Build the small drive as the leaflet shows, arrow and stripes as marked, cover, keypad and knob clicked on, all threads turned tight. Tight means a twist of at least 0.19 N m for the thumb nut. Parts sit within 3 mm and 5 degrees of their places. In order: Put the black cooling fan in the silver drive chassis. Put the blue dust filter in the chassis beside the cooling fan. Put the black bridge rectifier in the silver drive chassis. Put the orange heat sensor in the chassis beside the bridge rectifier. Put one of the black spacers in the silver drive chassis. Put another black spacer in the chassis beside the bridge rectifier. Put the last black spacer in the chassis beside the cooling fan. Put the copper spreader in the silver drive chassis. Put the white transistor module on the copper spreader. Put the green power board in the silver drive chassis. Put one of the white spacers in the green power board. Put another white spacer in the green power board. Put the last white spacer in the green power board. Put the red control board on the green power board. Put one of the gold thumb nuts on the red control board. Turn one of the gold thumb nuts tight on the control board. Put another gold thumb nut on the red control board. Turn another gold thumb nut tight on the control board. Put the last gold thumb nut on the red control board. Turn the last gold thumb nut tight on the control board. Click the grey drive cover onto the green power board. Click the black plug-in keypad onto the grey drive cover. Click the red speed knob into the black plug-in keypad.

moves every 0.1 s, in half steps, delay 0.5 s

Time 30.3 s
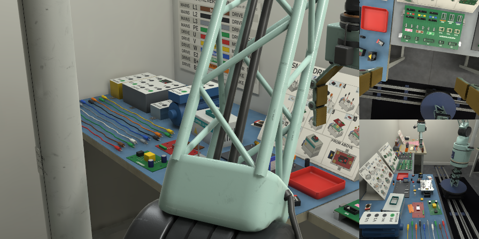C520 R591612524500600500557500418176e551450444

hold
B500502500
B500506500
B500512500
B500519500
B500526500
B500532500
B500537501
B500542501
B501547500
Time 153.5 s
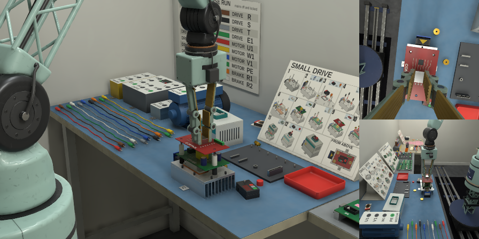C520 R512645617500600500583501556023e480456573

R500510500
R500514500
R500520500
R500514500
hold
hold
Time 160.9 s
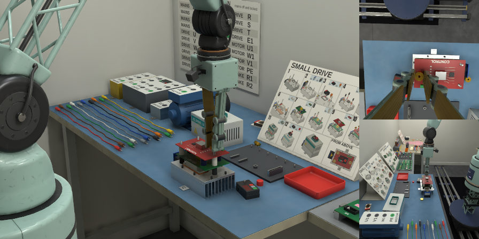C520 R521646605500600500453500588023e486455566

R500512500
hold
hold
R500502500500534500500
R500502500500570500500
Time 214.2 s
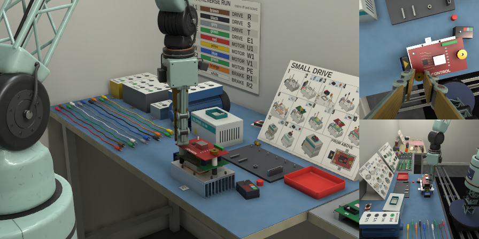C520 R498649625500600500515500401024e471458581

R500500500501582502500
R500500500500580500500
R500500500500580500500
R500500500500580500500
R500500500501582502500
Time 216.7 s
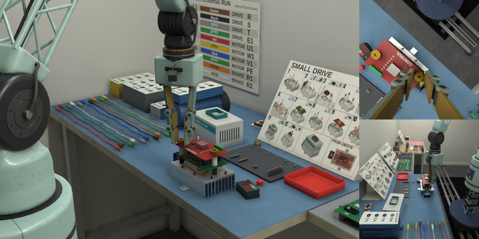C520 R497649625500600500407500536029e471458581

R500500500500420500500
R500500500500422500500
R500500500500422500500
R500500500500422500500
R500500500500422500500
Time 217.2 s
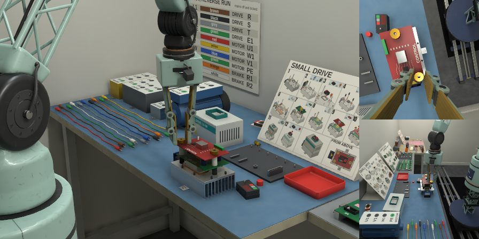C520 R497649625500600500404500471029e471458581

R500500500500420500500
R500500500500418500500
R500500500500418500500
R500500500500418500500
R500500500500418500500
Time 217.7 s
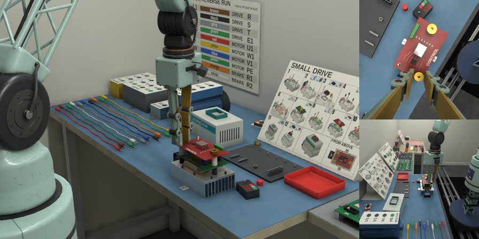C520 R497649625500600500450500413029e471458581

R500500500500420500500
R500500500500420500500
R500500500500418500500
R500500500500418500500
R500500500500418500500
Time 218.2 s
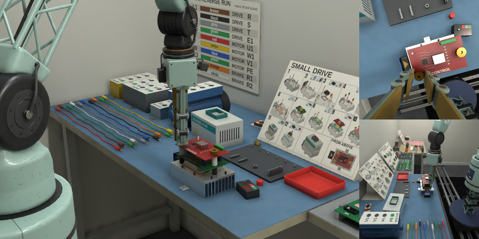C520 R497649625500600500526500404029e471458581

R500500500500418500500
R500500500500418500500
R500500500499420498500
R500500500499420498500
R500500500500422500500
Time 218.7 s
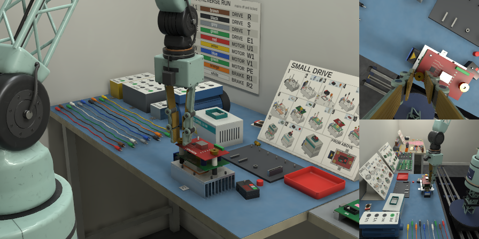C520 R497649625500600500590500457029e471458581

R502500499500422500500
R500500500500422500500
R500500500500422500500
R500500500500422500500
R500500500500422500500
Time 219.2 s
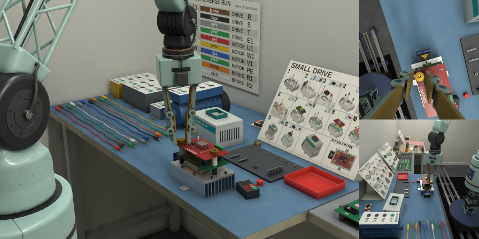C520 R497649625500600500597500525029e471458581

R500500500500422500500
R500500500500422500500
R500500500500422500500
R500500500500420500500
R500500500500420500500
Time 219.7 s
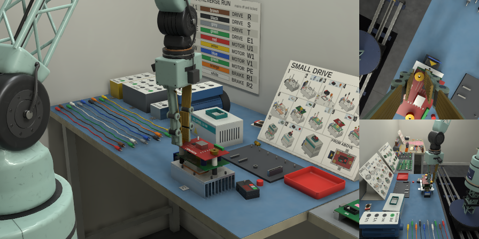C520 R497649625500600500553500585029e471458581

R500500500500438500500
R500500500500468500500
R500500500500492500486
hold
hold
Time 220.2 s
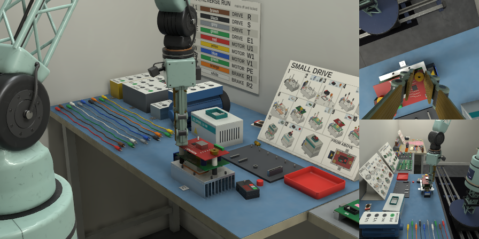C520 R497649625500600500480500598029e471458581

hold
hold
hold
R500500500500516500500
R500500500500546500500
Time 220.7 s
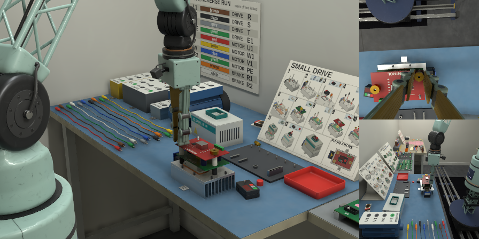C520 R497649625500600500460500592024e471458581

R500500500500570500500
R500500500500578500500
R500500500500578500500
R502500499500578500500
R502500499500580500500
R500500500500580500500
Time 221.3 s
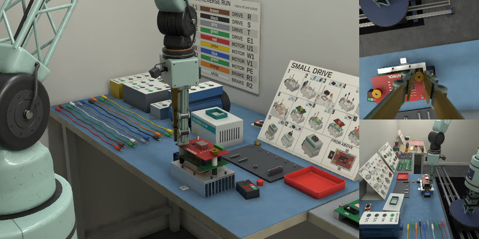C520 R497649625500600500475500597024e471458581

R500500500500578500500
R502500499500578500500
R502500499500578500500
R499500498500578500500
R499500498500580500500
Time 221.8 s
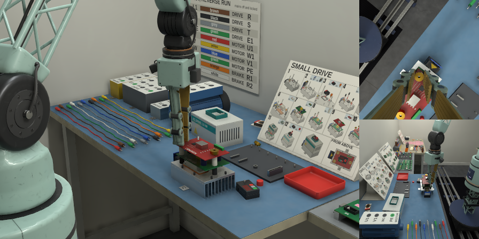C520 R497649625500600500548500587024e471458581

R499500498500580500500
R500500497500580500500
R500500497500580500500
R499500498500582500500
R499500498498582501500
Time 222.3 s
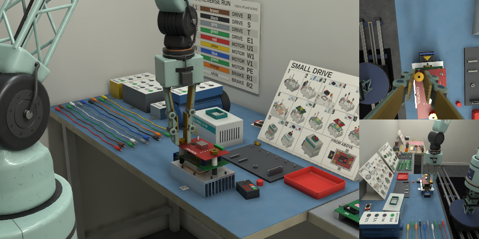C520 R497649625500600500595500531024e471458581

R499500498498582501500
R499500498500582500500
R499502498500582500500
R499502498500582500500
R499502498498582501500
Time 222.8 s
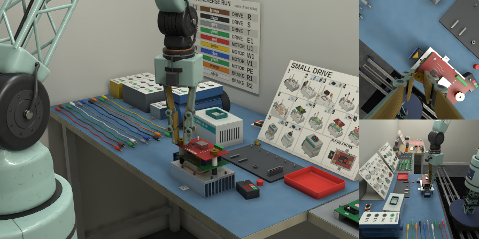C520 R498649625500600500590500455024e471458581

R499502498500582500500
R499502498500582500500
R499502498500580500500
R499502498501580502500
R499502498501582502500
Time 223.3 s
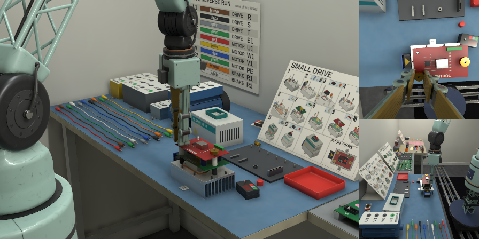C520 R498649625500600500524500403024e471458581

R500502500500582500500
R500502500499580498500
R500502500500578500500
R500502500501578502500
R500502500500580500500
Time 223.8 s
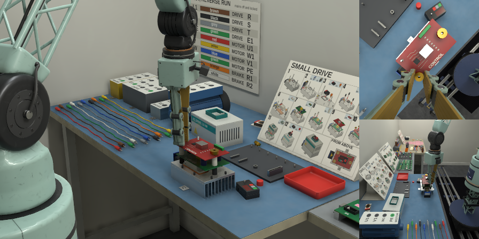C520 R498649625500600500456500410024e471458581

R500502500497578500500
R500502500500578500500
R500502500503578500500
R500502500500558500500
R500500500500526500500
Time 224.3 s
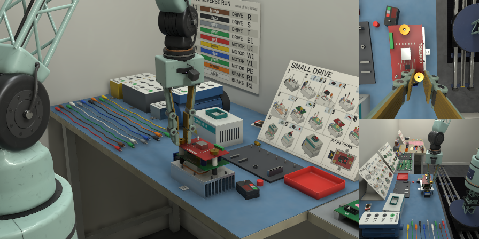C520 R498649625500600501406500466023e472458581

hold
hold
R500500500498498501510
R500500500498498501506
hold
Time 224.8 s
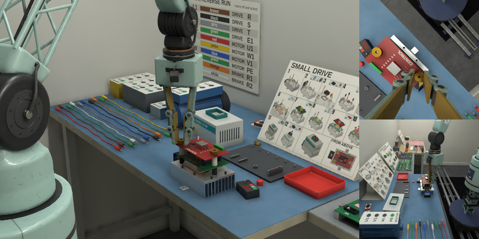C520 R497649625500600500406500534023e471458581

hold
hold
hold
R500500500500492500500
R500500500500464500500
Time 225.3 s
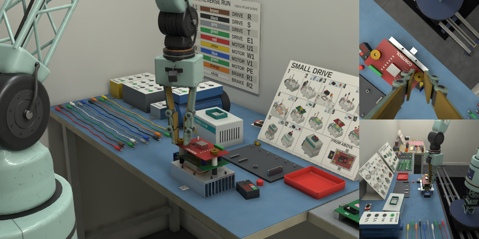C520 R497649625500600500407500536030e472458581

R500500500500436500500
R500498500500422500500
R500498500500420500500
R500500500500422500500
R500500500500422500500
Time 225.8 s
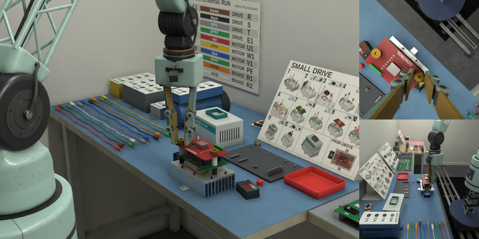C520 R497649625500600500405500530030e471458581

R500500500500422500500
R500500500500422500500
R501500502500422500500
R500500500500422500500
R500500500500420500500
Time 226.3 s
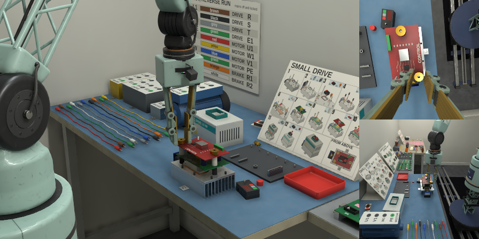C520 R497649625500600500409500459030e471458581

R500500500500418500500
R500500500500418500500
R500500500500420500500
R500500500500420500500
R500500500500418500500
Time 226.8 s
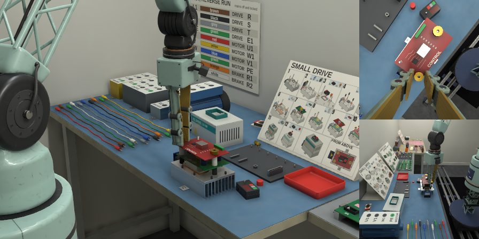C520 R497649625500600500469500405030e471458581

R500500500500418500500
R500500500500418500500
R500500500500418500500
R500500500500418500500
R500500500500418500500
